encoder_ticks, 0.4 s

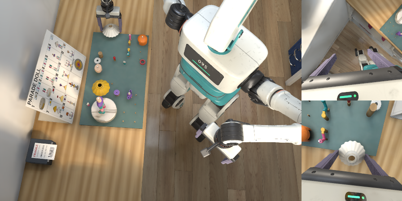R joints 111 126 -123 91 -95 73 -75, 162 -639 45, 9 9 -99, 69 -72 0, 107. L joints -18 133 41 113 -46 87 -136, 357 258 404, 0 0 -100, 0 -100 0, 128. Torso joints 390. Base. Camera 663 206 1436, -24 -23 -94, -73 69 2
3310,3478,648,3083,963,2877,1191,107,1846,3566,2517,3331,1522,3043,504,128,390,0,0,2048

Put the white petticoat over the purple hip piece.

3313,3417,683,3243,940,2940,1387,102,1846,3566,2517,3331,1522,3043,504,128,390,0,0,2048
